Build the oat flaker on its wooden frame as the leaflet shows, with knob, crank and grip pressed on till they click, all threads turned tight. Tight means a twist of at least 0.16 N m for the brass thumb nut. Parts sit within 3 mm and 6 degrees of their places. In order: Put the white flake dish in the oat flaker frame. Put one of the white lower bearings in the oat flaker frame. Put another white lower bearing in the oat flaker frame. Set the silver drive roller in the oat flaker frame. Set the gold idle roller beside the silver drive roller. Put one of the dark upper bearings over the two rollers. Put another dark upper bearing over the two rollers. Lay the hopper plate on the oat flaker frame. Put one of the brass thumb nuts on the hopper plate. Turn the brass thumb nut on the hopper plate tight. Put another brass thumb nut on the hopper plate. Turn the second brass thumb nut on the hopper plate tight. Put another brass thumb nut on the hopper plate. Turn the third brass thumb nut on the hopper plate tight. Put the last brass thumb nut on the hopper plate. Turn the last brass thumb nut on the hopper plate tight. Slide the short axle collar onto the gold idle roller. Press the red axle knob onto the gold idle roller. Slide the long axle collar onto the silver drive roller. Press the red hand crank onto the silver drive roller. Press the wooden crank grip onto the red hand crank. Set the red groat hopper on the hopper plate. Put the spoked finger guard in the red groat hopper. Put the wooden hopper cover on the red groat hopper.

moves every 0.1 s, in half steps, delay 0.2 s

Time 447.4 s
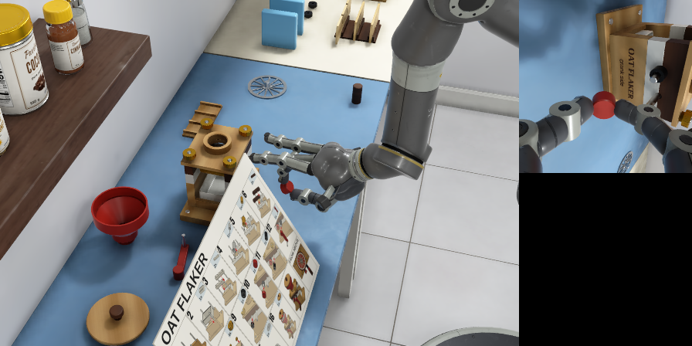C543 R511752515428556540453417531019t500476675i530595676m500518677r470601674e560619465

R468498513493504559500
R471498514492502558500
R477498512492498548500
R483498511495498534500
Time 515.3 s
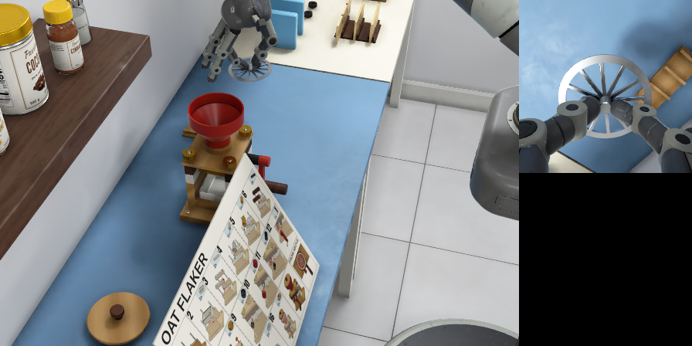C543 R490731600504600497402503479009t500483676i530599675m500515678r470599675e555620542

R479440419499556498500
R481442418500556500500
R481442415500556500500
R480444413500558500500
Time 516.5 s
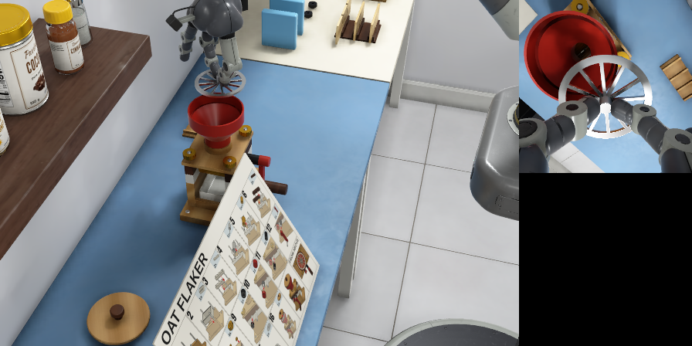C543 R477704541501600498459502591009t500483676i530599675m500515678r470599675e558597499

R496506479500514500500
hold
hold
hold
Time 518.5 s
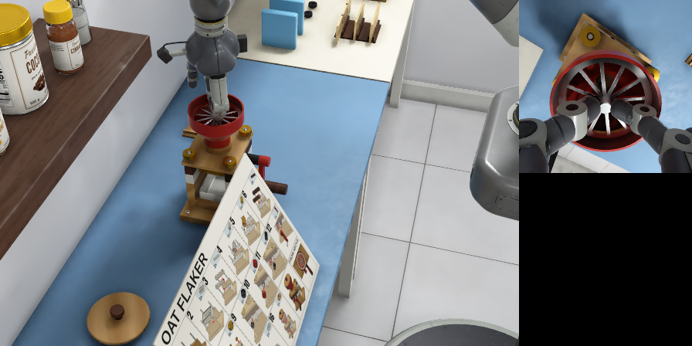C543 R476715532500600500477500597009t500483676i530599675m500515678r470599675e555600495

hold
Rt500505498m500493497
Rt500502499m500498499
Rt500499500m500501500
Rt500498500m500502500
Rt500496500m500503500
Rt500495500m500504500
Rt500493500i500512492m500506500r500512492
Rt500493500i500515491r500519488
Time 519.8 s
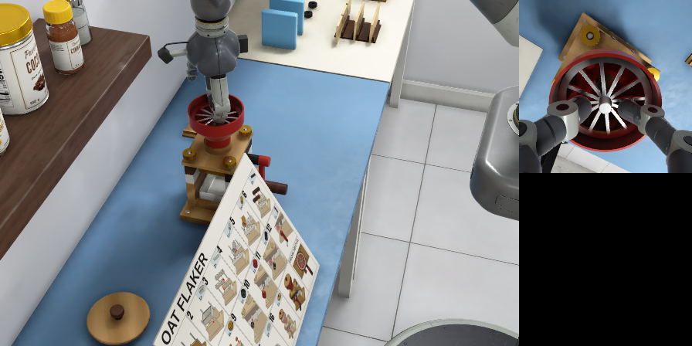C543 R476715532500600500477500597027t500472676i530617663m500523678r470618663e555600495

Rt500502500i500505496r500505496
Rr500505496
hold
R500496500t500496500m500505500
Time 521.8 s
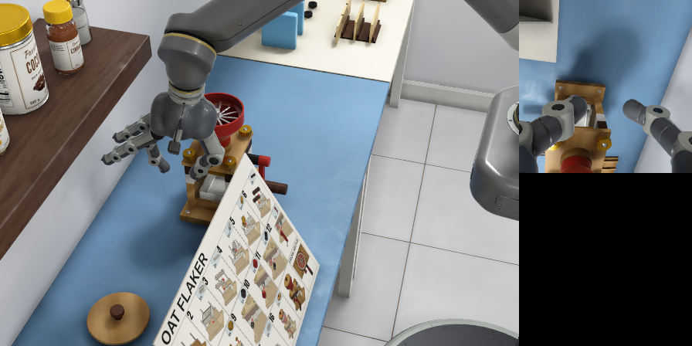C543 R458722489485598509401484503036t500469676i530625657m500528678r470623659e553602482

R457554421513440501500
R454554425513442501500
R453554426512442500500
R451554427509442499500
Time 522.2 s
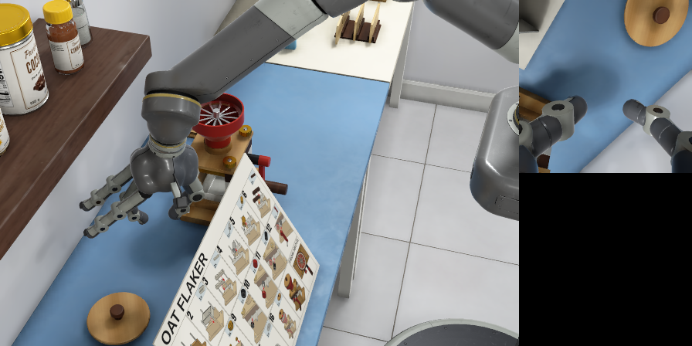C543 R449734471481598511410487457036t500469676i530625657m500528678r470623659e545614476

R450556430509444499500
R451558431509444499500
R457562440510442501500
R462564455511442502500
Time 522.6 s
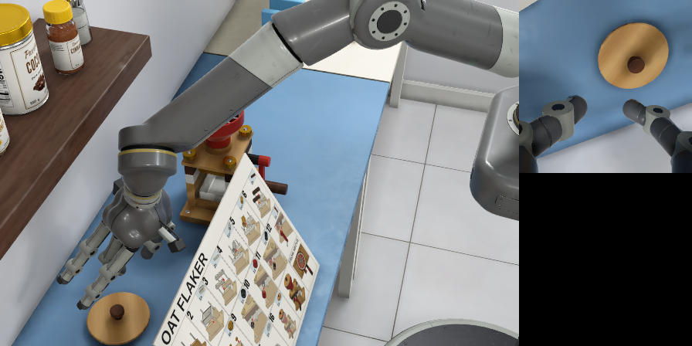C543 R438747455479597509437493422036t500469676i530625657m500528678r470623659e536631471

R474554474508452502500
R486538490506468501500
R494518499504484502500
hold
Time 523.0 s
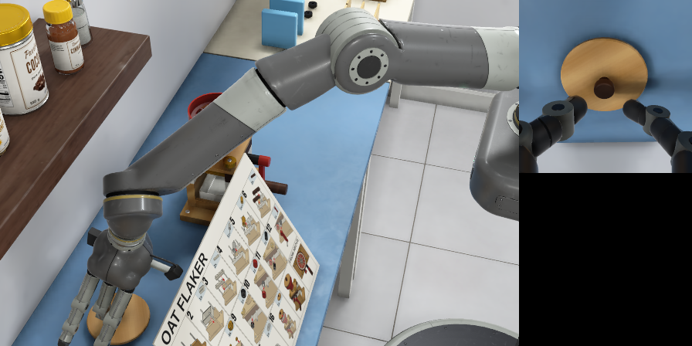C543 R432759448476597508470500405036t500469676i530625657m500528678r470623659e532645470

hold
hold
R499500503
hold
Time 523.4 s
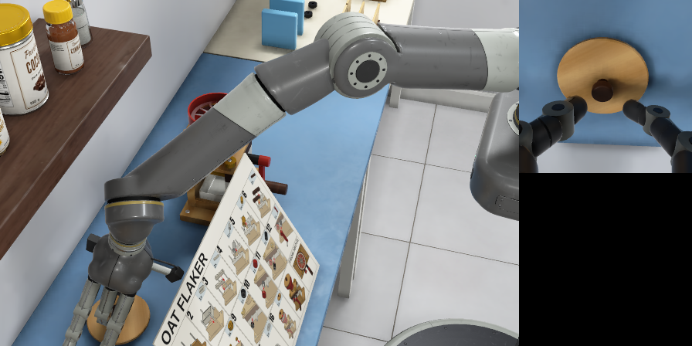C543 R432759448475597508471500404036t500469676i530625657m500528678r470623659e532645470

hold
R499498503
hold
hold
hold
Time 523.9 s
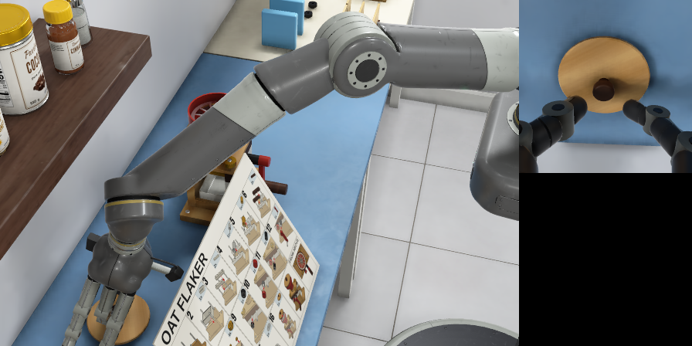C543 R432759448475597508471500404036t500469676i530625657m500528678r470623659e532645470

R503514501
R501526502
R499528503
R498522501
R498518501
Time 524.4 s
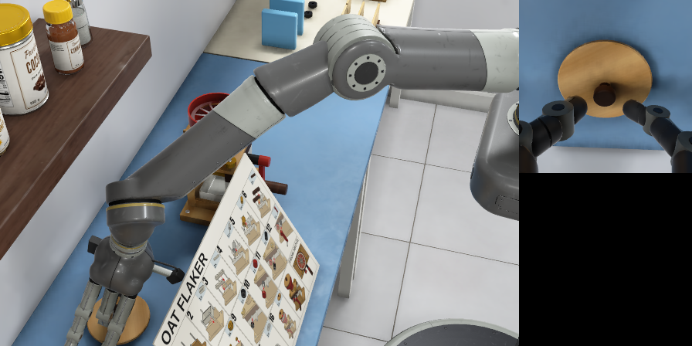C543 R432763449475597508471500404036t500469676i530625657m500528678r470623659e531648470

R498514501
hold
hold
hold
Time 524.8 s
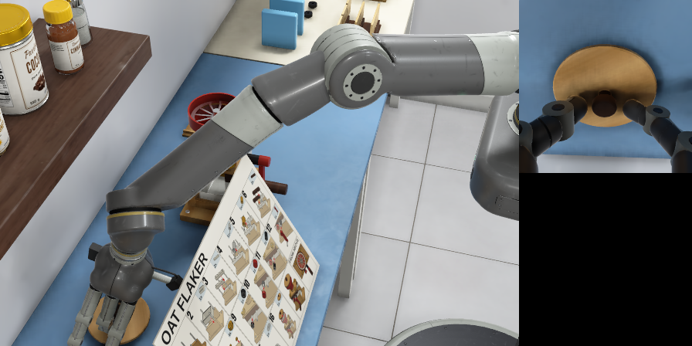C543 R431766449475597508471500404036t500469676i530625657m500528678r470623659e530650470

R502500499
Rt500503500m500496500r500502498
R500500500t500504500
Rt500504500m500496500
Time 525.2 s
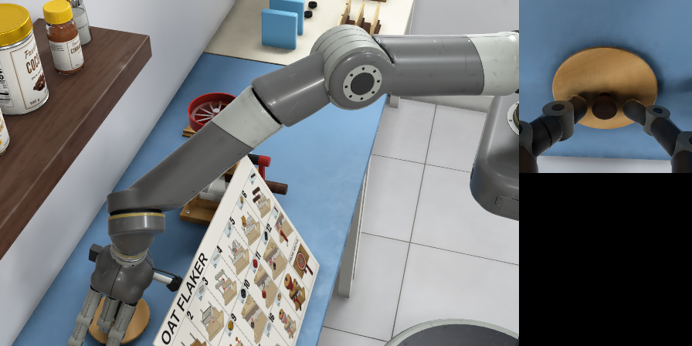C543 R432766449475597508471500404035t500469676i530625657m500528678r470622659e530650470

Rt500504500m500496500
Rt500504500m500496500
Rt500504500m500496500
Rt500504500m500496500
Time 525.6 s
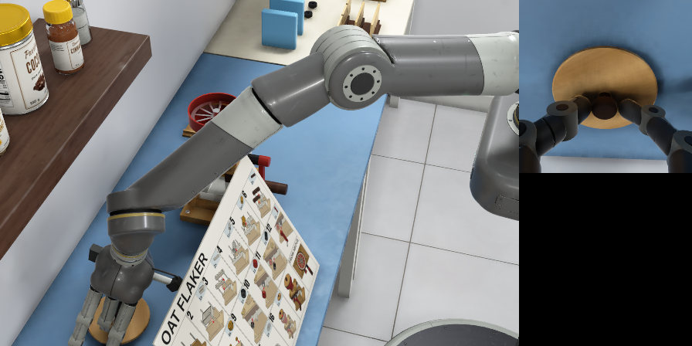C543 R431766449475597508471500404025t500474675i530625657m500522678r470622660e530650470

Rt500499500m500499500
Rt500504498i500498502m500492497r500501499
Rt500509497i500494505m500485494r500498502
Rt500513495i500493506m500481492r500494505
R500500500i500492506r500492506
Rt500513496i500492506m500482493r500491507
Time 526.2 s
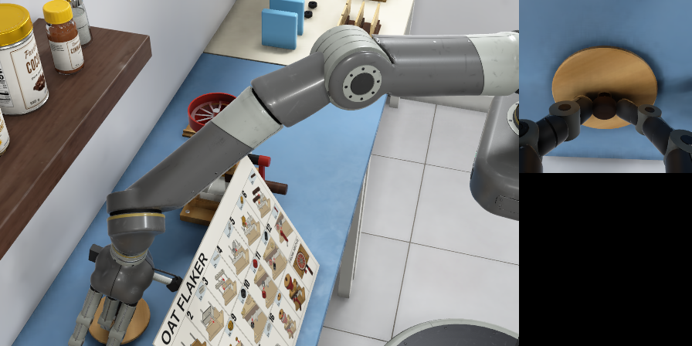C543 R431766449475597508471500404020t500476675i530621660m500519677r470620661e530650470

Rt500512496i500492506r500493505
Ri500492505r500494504
Ri500492505r500497502
Ri500492505r500496502
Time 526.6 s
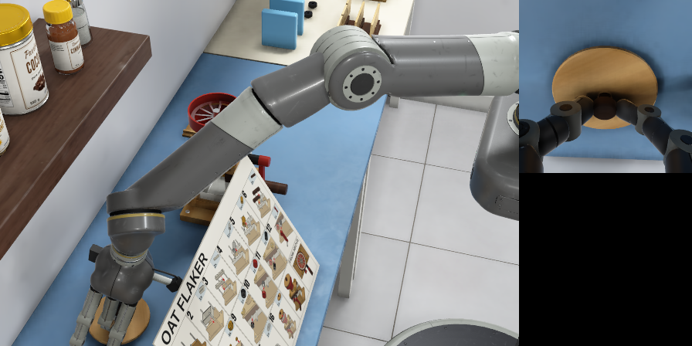C543 R431767449475597508471500404019t500477675i530612667m500519677r470610669e530651470

Ri500492505r500496502
hold
Rr500495503
hold
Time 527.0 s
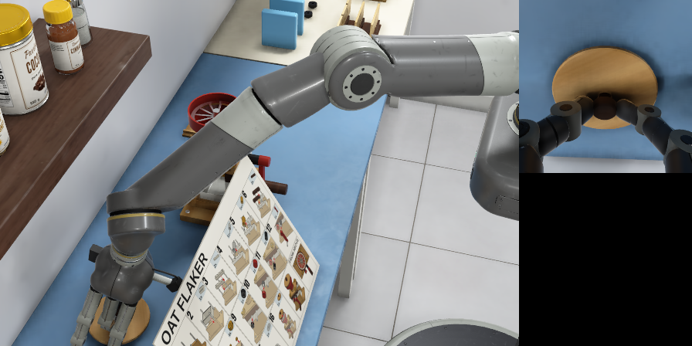C543 R431767449475597508471500404019t500477675i530602674m500519677r470605672e530651470

Rr500495502
R502500499
hold
R500500500500498500500r500496502
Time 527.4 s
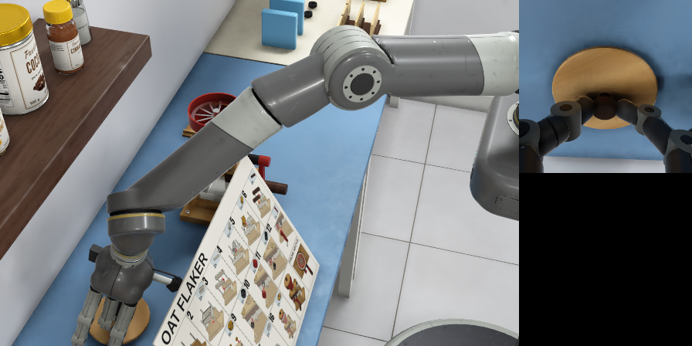C543 R431767449475597508471500404019t500477675i530600675m500519677r470599675e530650470

hold
hold
R501474502500504500500
R504448502497510499500
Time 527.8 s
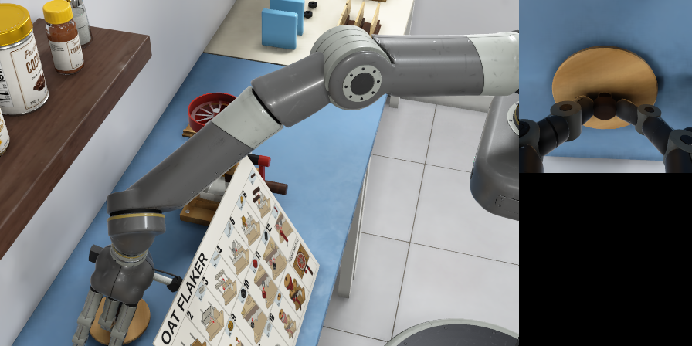C543 R432767449475597508472500404019t500477675i530600675m500519677r470595676e530650470

R512426511494530499500
R524418527491552496500
R540418543492562498500
R553426557496564500500
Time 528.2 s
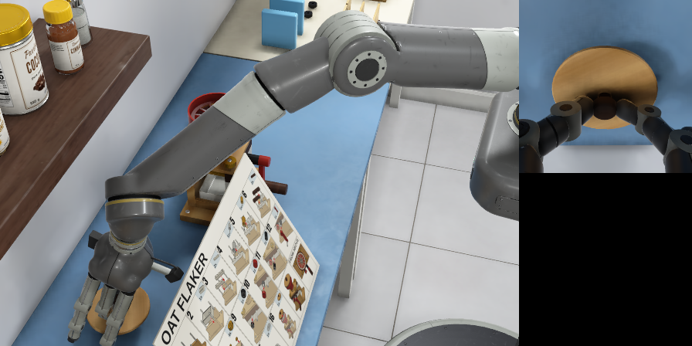C543 R433755450477597508456497410019t500477675i530600675m500519677r470595677e533638470

R559430562496562500500
R559430562493560500500
R556430566493560500500
R556430569493560497500
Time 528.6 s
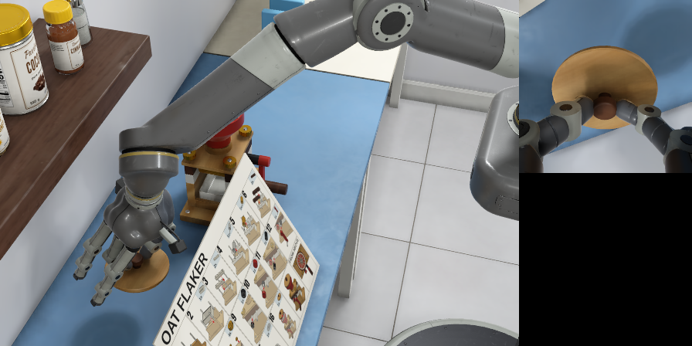C543 R445739463481597513420492440019t500477675i530600675m500519677r470595677e542618472

R555428567492560495500
R551428569492560495500
R548430571492560495500
R546430572492562495500
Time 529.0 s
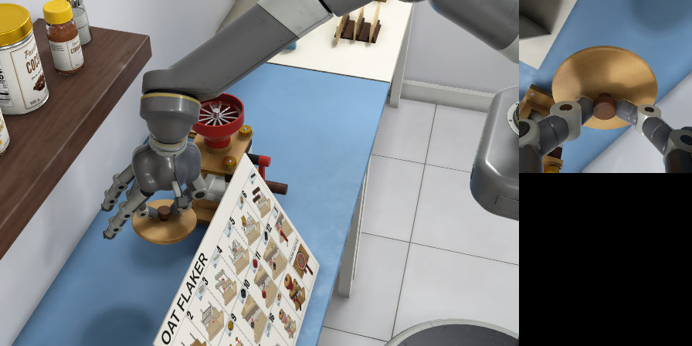C543 R457723477487598514402490482019t500477675i530600675m500519677r470595677e552604477

R546432575493562497500
R546436580495562496500e533468515
R542442585494566494500
R537452591495570492500
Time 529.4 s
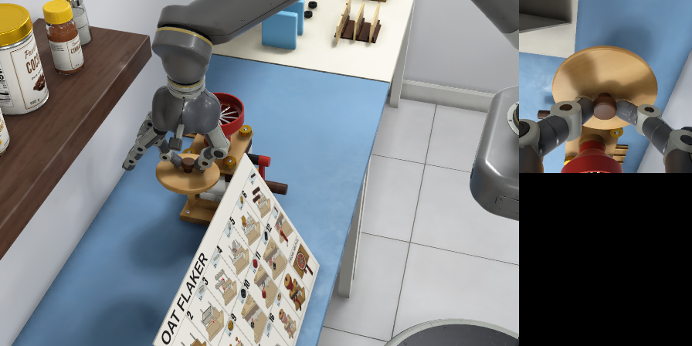C543 R467708493495599512405491529019t500477675i530600675m500519677r470595677e560595481

R525472598499572487500
R512492601503574482500
R502508596506572480500
R498516589507568481500
